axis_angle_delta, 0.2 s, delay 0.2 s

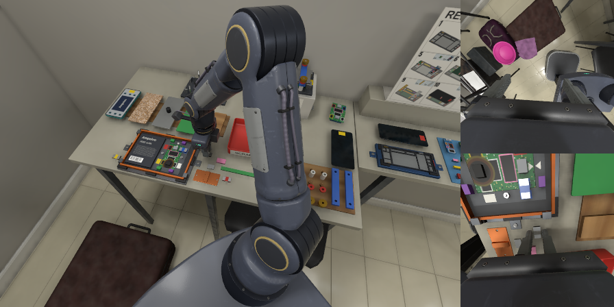R 447 -246 26, 0 1 -100, 64 -77 0, 20. L 276 406 365, 0 0 -100, 0 -100 0, 110. Base. Head -36 56. Camera 30 -42 675, 46 -33 -83, -59 -81 0

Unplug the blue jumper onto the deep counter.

right position: 3.5 3.8 3.0
left position: 0.0 0.0 0.0
